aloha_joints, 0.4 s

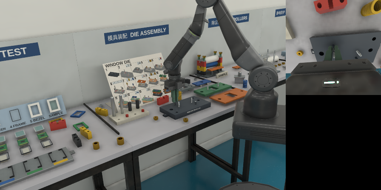R joints 1 42 100 0 38 34, 491 -73 61, 1 0 -100, -58 -81 0, 9. Torso joints 464. Base. Camera 127 1200 600, 38 -86 -35, -92 -38 -7
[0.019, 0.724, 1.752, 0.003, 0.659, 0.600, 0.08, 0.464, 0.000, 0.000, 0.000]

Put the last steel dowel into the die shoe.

[0.019, 0.756, 1.755, 0.003, 0.626, 0.600, 0.00, 0.463, 0.000, 0.000, 0.000]
